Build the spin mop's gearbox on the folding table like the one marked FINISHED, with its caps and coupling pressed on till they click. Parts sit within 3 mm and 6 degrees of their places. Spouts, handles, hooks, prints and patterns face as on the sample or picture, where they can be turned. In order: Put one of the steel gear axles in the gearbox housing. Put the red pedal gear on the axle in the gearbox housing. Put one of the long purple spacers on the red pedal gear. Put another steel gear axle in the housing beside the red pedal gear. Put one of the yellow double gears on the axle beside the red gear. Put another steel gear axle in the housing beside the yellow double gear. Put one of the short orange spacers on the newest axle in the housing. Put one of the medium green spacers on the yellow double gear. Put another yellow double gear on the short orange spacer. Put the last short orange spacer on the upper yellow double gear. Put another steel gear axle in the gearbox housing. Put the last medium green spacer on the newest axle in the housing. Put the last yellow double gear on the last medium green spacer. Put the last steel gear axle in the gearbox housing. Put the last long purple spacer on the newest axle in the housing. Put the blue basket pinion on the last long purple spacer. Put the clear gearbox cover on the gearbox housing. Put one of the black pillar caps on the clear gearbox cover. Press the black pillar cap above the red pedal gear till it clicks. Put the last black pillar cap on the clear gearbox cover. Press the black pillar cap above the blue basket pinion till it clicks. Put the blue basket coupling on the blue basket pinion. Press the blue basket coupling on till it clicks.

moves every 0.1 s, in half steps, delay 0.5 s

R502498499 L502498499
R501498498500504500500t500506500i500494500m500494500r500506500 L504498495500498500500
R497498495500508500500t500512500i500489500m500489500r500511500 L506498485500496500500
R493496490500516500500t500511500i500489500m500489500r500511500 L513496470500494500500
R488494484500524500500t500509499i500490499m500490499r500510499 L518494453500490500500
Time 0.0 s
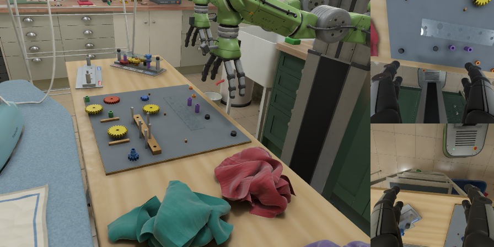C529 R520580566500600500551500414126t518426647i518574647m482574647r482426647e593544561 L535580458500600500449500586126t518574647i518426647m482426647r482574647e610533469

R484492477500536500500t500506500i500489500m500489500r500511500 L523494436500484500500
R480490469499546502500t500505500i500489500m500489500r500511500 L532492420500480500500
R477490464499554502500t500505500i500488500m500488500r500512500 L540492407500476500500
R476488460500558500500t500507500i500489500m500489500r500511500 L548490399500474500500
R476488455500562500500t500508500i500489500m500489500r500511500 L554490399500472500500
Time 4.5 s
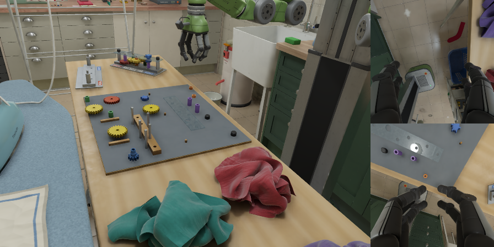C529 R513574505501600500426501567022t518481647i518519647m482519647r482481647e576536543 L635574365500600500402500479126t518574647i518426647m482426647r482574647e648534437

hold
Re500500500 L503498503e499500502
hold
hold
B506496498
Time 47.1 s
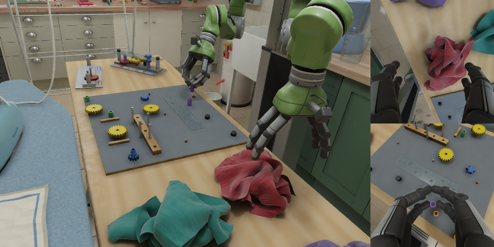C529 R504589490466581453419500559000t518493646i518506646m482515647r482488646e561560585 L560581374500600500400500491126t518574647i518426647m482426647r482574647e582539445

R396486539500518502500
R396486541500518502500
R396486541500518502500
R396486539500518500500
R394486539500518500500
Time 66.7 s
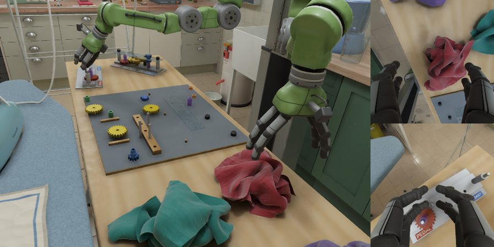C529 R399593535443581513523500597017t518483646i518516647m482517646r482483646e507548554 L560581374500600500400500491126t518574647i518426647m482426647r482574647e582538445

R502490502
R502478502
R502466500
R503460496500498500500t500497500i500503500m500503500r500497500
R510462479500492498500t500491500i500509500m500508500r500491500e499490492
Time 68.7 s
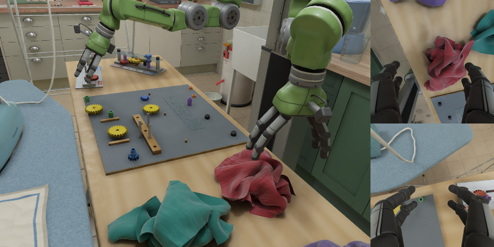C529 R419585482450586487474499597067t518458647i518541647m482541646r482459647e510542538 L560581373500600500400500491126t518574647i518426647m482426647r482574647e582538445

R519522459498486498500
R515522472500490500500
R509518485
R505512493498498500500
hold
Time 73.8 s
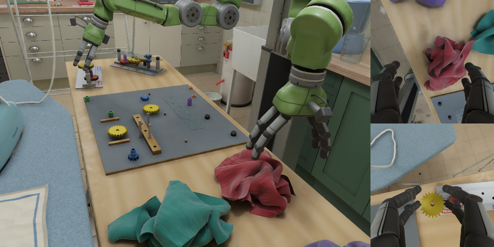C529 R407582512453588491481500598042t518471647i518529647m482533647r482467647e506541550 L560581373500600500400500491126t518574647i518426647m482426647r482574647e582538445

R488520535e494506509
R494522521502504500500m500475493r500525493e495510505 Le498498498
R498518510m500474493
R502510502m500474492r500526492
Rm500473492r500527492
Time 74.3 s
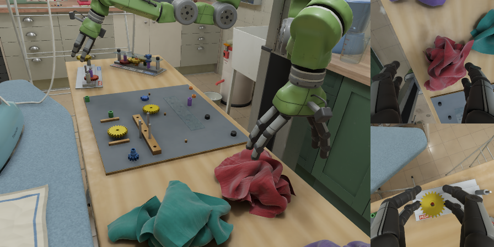C529 R399582531452588496493500600042t518471647i518529647m482533647r482467647e502541556 L560581374500600500400500491126t518574647i518426647m482426647r482574647e582538445

Rm500472492
Rr500528492
Rm500471491r500528491
R502500502r500529491
R504502503m500470491
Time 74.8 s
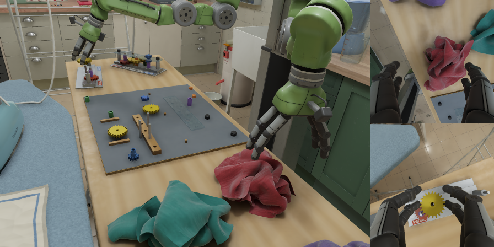C529 R398587534452588498495499600042t518471647i518529647m482533647r482468647e502542557 L560581374500600500400500491126t518574647i518426647m482426647r482574647e582538445

R504502501r500530491
Rm500469490
R502500500m500468490r500531490
R502504502498500500500r500532490
R502506502m500467489
R502506502r500533489
R502504502m500466489
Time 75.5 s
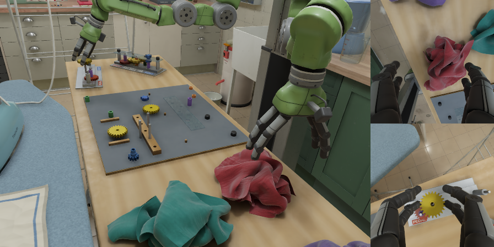C529 R399587534452588498495499600042t518471647i518529647m482533647r482468647e502543557 L560581374500600500400500491126t518574647i518426647m482426647r482574647e582538445

Rm500466488r500534489
Rm500465488r500534488
Rr500535488
hold
R502504502m500464487r500536488
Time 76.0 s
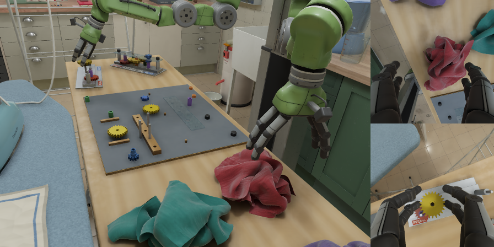C529 R399588534452588497495500600042t518471647i518529647m482532647r482468647e502543557 L560581374500600500400500491126t518574647i518426647m482426647r482574647e582538445

R502512502r500536487
R502520502m500463487r500537487
R502526502m500463486
R502528502m500462486r500538486
R502526502
R502520502m500461485r500539486
R502512502r500539485
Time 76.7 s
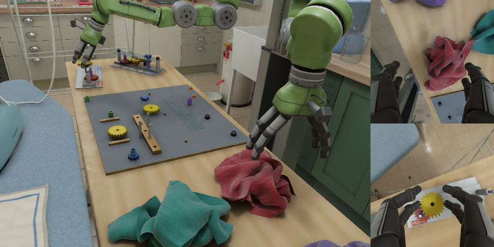C529 R399592534452588498495500600042t518471647i518529647m482532647r482468647e503544557 L560581374500600500400500491126t518574647i518426647m482426647r482574647e582538445

R502506502500508502500
R502504502500524502500
R504504503500534500500
R502502502500538500500
R501500504500540500500
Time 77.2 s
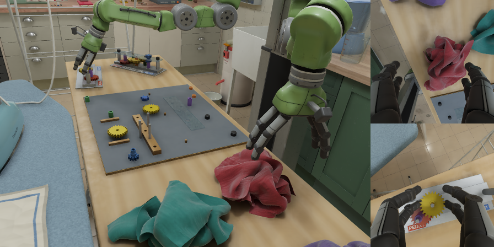C529 R399597534452588497495500600042t518471647i518529647m482532647r482468647e503547557 L560581374500600500400500491126t518574647i518426647m482426647r482574647e582538445

R501498504500540500500
R503502505500530500500
R504504503500514500500
R504506503
hold
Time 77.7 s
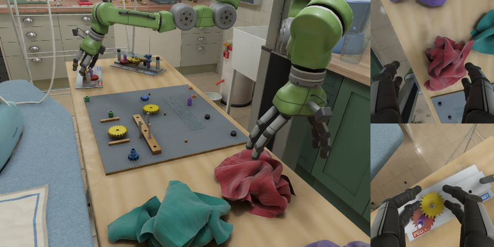C529 R399598535453588511523500597042t518471647i518529647m482532647r482468647e501545553 L560581374500600500400500491126t518574647i518426647m482426647r482574647e582538445

R502500502500500500500
hold
hold
hold
hold
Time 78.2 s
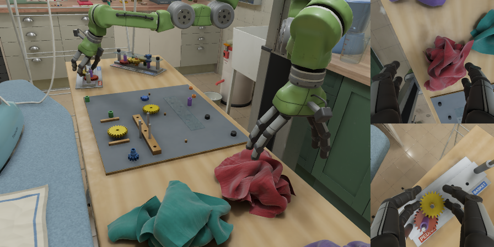C529 R399599535455588517536500593042t518471647i518529647m482532647r482468647e500544551 L560581374500600500400500491126t518574647i518426647m482426647r482574647e582538445

R502500502t500497500i500503500m500463486r500537486
Rt500491500i500509500m500468488r500531488
Rt500490500i500510500m500471489r500529489
Rm500472490r500528490
Rm500474491r500527491
Rm500475491r500525491
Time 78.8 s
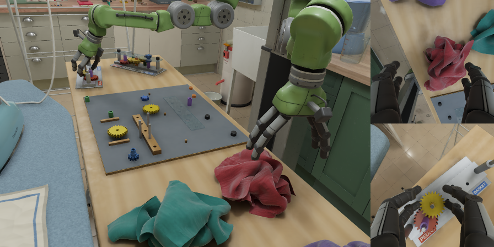C529 R399599535455588517536500593042t518471647i518529647m482532647r482468647e500544551 L560581374500600500400500491126t518574647i518426647m482426647r482574647e582538445

Rm500476492r500524492
Rm500477493r500523493
Rm500478494r500522494
Rm500479494r500520494
Rm500480495r500519495
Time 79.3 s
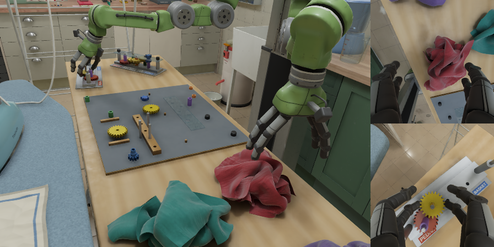C529 R399600535455588517536500593062t518461647i518539647m482533646r482468646e500544551 L560581374500600500400500491126t518574647i518426647m482426647r482574647e582538445

Rm500482495r500518495
Rm500483496r500517496
Rm500484496r500516496
Rm500485497r500515497
Rm500487497r500514497
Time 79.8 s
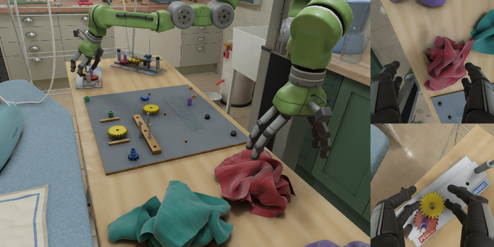C529 R399600535455588517536500593062t518461647i518539647m482533646r482467646e500544551 L560581374500600500400500491126t518574647i518426647m482426647r482574647e582538445

Rm500488497r500513497
Rm500489498r500511498
Rm500490498r500510498
Rm500491499r500509499
Rm500492499r500508499
Rm500493499r500507499
Rm500494499r500506499
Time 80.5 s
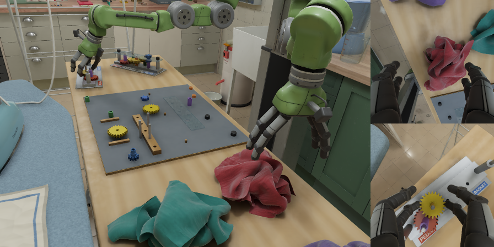C529 R399600535455588517536500593062t518461647i518539647m482533646r482467646e500544551 L560581374500600500400500491126t518574647i518426647m482426647r482574647e582538445

Rm500495499r500505499
Rm500496500r500504500
Rm500497500r500503500
Rm500498500r500502500
R502496500m500499500r500501500
R502488500m500499500r500499500
R502478502m500501500
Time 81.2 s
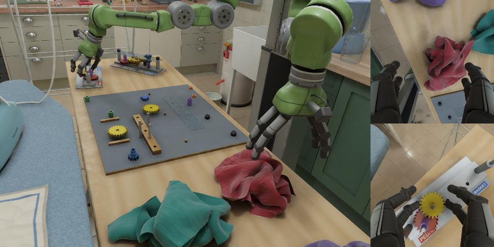C529 R399600535455588517536500593062t518461647i518539647m482534646r482466646e500544551 L560581374500600500400500491126t518574647i518426647m482426647r482574647e582538445

R502464502m500502500r500498500
R502454502t500503500i500497500m500499500r500501500
R505450495500496500500t500509500i500492500m500499500r500501500
R513458484500492500500t500512500i500488500m500500501r500500501
R524464465500484502500t500512500i500488500m500501500
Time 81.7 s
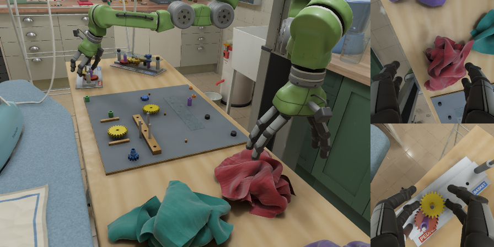C529 R399598535455588517536500593062t518461647i518539647m482535646r482465646e500543551 L560581374500600500400500491126t518574647i518426647m482426647r482574647e582538445

R537470447500474502500t500513500i500488500
R549476427500464502500t500502499i500497499m500495499r500505499
R557480416502458502500t500505498i500491497m500485498r500515497
R560486409502454502500t500503500i500496500m500496500r500505500
R562488407500452502500m500495501r500506501
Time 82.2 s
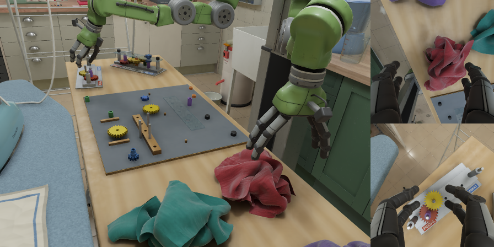C529 R401587533454588516532500595044t518471647i518530647m482535647r482464647e502540551 L560581374500600500400500491126t518574647i518426647m482426647r482574647e582538445

R562492407498452502500m500497501r500503501
R562494407498454502500r500505500
R562494407498454502500m500495500r500506500
R562494405498452502500m500495500r500505500
R562494405498452502500t500501499i500498499m500498499r500502499
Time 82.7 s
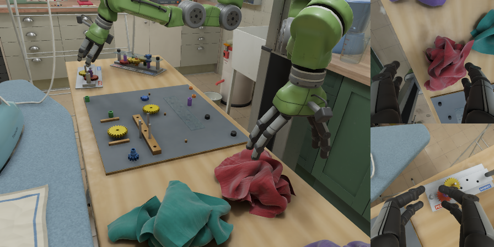C529 R414582511449586499498499600023t518480646i518519646m482527646r482473646e513543548 L560581374500600500400500491126t518574647i518426647m482426647r482574647e582538445

R562496409498454502500t501500500i500499500m500497500r500502500
R564496409498452502500
R564494409498452502500t500499500
R564494407496452501500
R562494409496454501500
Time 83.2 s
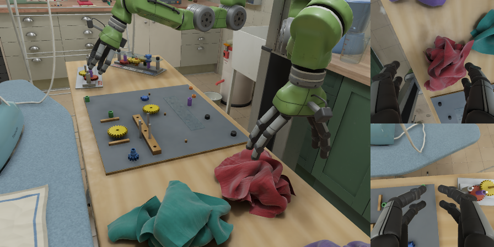C529 R432580483453585475453500588022t518482647i518519646m482521646r482480647e520545545 L560581374500600500400500491126t518574647i518426647m482426647r482574647e582538445

R564494409496454501500
R564494407496452499500
R564498407496452499500
R561500413496454501500
R558502418496456501500
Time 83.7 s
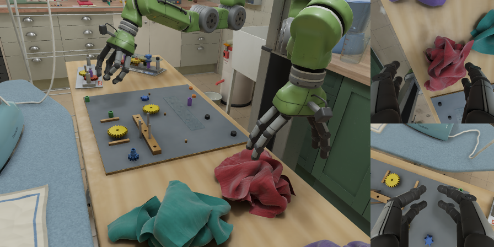C529 R447580460465584458423500564022t518481646i518518647m482519647r482481647e522545539 L560581374500600500400500491126t518574647i518426647m482426647r482574647e582538445

R553504426496460499500
R545508437498466500500
R537512449498472500500
R529514462498480500500
R521518473498486500500
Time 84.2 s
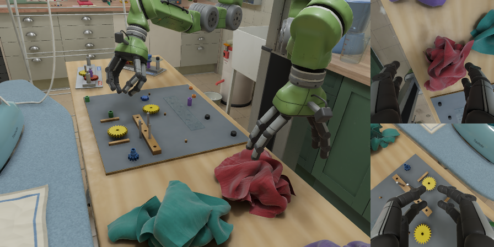C529 R465579433486582445403500524022t518481646i518518647m482519647r482481647e520541528 L560581373500600500400500491126t518574647i518426647m482426647r482574647e582538445

R512516486498492500500
R507514497498496500500
hold
hold
hold
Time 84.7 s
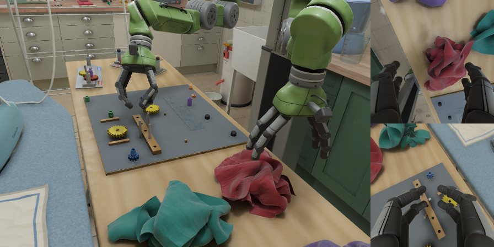C529 R474583420499582442400500501022t518481646i518518647m482519647r482481647e518538520 L560581373500600500400500491126t518574647i518426647m482426647r482574647e582538445

R502498502
R502500502
R502506502
R501512504
R501520504
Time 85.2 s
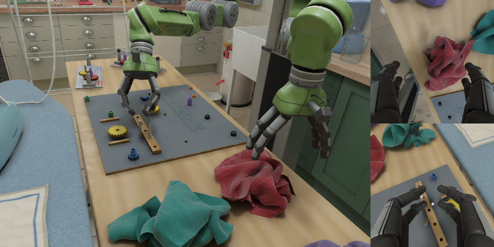C529 R475585419501581442400500499022t518481646i518518647m482519647r482481647e518539519 L560581374500600500400500491126t518574647i518426647m482426647r482574647e582538445

R501524504
R501524504
R501518504
R500512502
R500508502
hold
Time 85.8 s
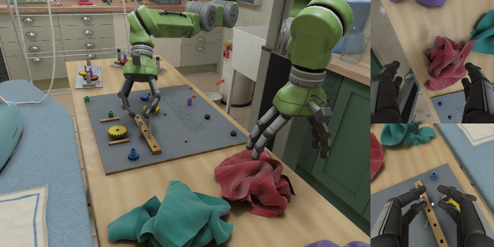C529 R475589419501581442400500499022t518481646i518518647m482519647r482481647e518540519 L560581373500600500400500491126t518574647i518426647m482426647r482574647e582538445

hold
Rt500502500i500497500m500497500r500503500
Rt500504500i500495500m500495500r500505500
Ri500495500m500495500r500505500
Rt500504500i500495500m500495500r500505500
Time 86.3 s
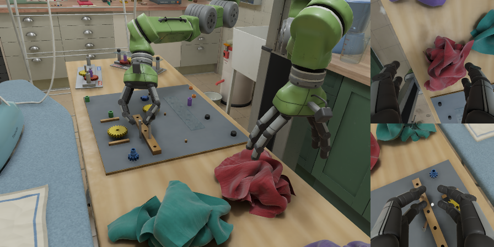C529 R475593419501581442400500499022t518481646i518518647m482519647r482481647e518542519 L560581373500600500400500491126t518574647i518426647m482426647r482574647e582538445

Rt500504500i500495500m500495500r500505500
Rt500504500i500495500m500495500r500505500
Rt500504500i500495500m500495500r500506500
Rt500504501i500495500m500495500r500503500
Rt500504500i500495500m500500499r500501499
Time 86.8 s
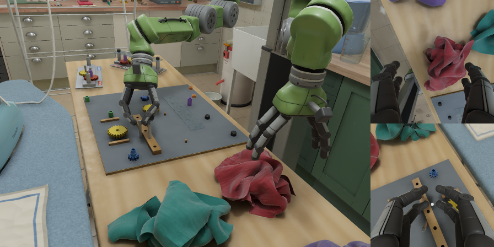C529 R475593419501581442400500499012t518485646i518513647m482514647r482486647e518542519 L560581373500600500400500491126t518574647i518426647m482426647r482574647e582538445

Rt500505500m500500499r500500499
Rt500502499i500497499m500494498r500506498
Rt500505497i500491495m500487495r500513495
Rt500502498i500495497m500492497r500508497
Rm500493498
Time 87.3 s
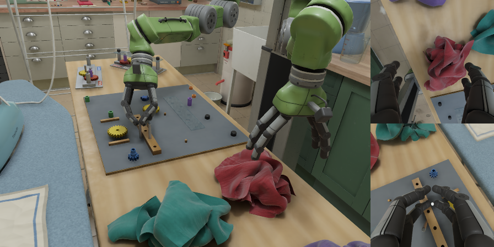C529 R475593419501581442400500499000t518492647i518506647m482511647r482489647e518542519 L560581374500600500400500491126t518574647i518426647m482426647r482574647e582538445

hold
hold
R502490502
R501482504
R498472510
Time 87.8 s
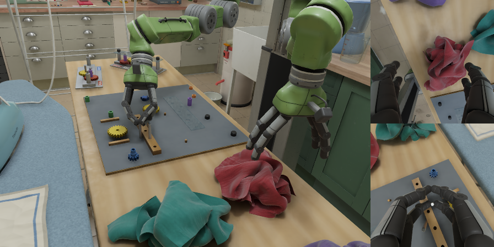C529 R475593419501581442400500499000t518492646i518505646m482510647r482490647e518542519 L560581373500600500400500491126t518574647i518426647m482426647r482574647e582538445

R493468519500504500500
R482464534500510500500
R473470550500514500500
R463474567500518500500
R457478578500522500500
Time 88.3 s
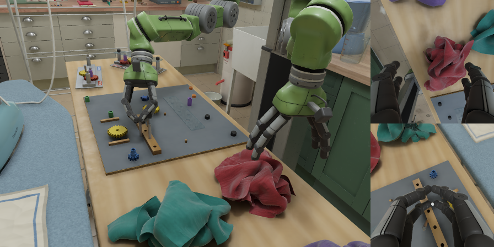C529 R474589420500581442400500499000t518492646i518505646m482510647r482490647e518541520 L560581373500600500400500491126t518574647i518426647m482426647r482574647e582538445

R451478589500526500500
R448482595500528500500
R445484596500528500500
R443488598500528500500
R443488598502528500500
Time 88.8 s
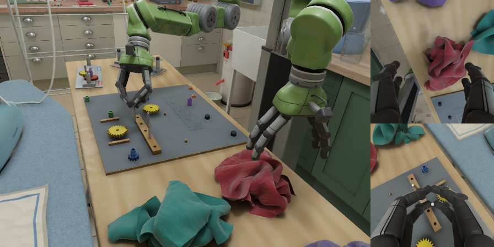C529 R465582435491581442401500515000t518492646i518505646m482510647r482490647e519542529 L560581374500600500400500491126t518574647i518426647m482426647r482574647e582538445

R445490598502528500500i500497498
R445490598500528500500t500502499
R445492598500530500500
R443490598502530500500
R445490596502528500500
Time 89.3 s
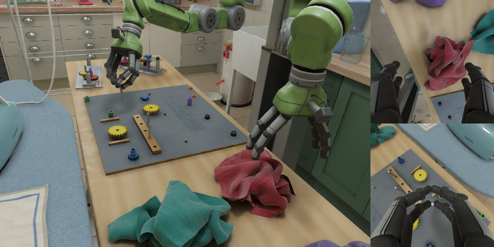C529 R452579457479581446407500537000t518492646i518505646m482510647r482490647e521545542 L560581374500600500400500491126t518574647i518426647m482426647r482574647e582538445

R445488596500528500500
R445490598500528500500
R445488598500530500500
R445490598502530500500t500503499i500496499
R445492596502528500500
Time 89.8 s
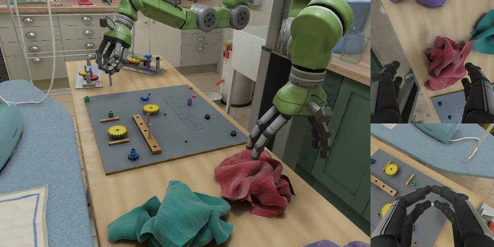C529 R437577482465581453420500559000t518492646i518505646m482510647r482490647e522545552 L560581374500600500400500491126t518574647i518426647m482426647r482574647e582538445

R445492596500528500500
R447492599500528500500
R447494597502528502500
R450498591502526502500t500502499
R456502582500524500500
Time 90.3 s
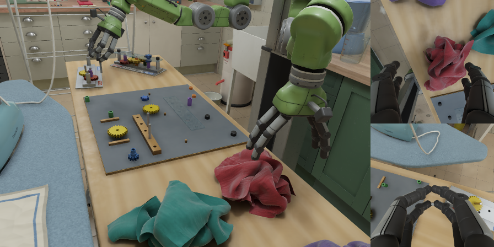C529 R422574508455581463437500578000t518492646i518505646m482510647r482490647e519544558 L560581374500600500400500491126t518574647i518426647m482426647r482574647e582538445

R462506573500522500500
R467512561502518500500i500497498
R476518547502514502500
R485526532500510502500
R493538517
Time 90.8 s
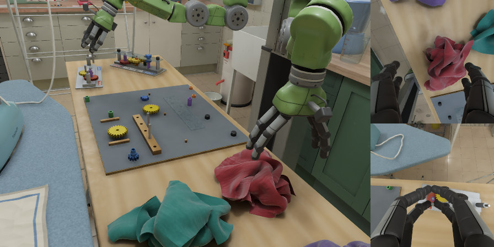C529 R408574532448581475457501590000t518492646i518505646m482510647r482490647e514543563 L560581374500600500400500491126t518574647i518426647m482426647r482574647e582538445

R499544506500502500500
R502544500
R502536500
R502526502
R502516502i500496499
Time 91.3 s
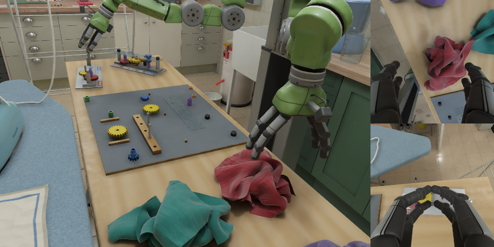C529 R401580542445581481467500595000t518492646i518505646m482510647r482490647e511544565 L560581374500600500400500491126t518574647i518426647m482426647r482574647e582538445

R502506502
hold
hold
hold
R502500500
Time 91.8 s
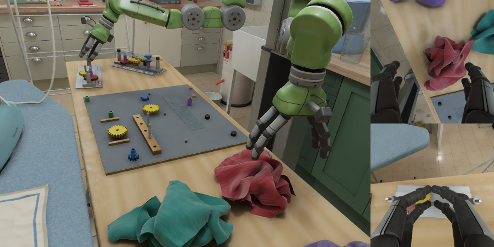C529 R401589542445581481468500595000t518492646i518505646m482510647r482490647e512548565 L560581374500600500400500491126t518574647i518426647m482426647r482574647e582538445

hold
R502502500
R502502502
R502504502
R502504502
R502506502
R502506502
hold
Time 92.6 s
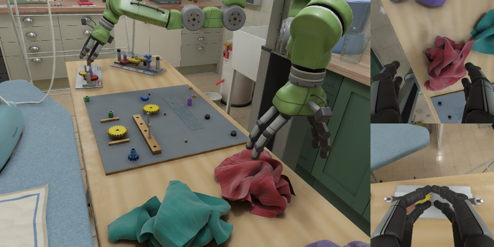C529 R402590542445581481468500595000t518492646i518505646m482510647r482490647e512548565 L560581374500600500400500491126t518574647i518426647m482426647r482574647e582538445

hold
R502504500
hold
R502502502r500507498
R502496502
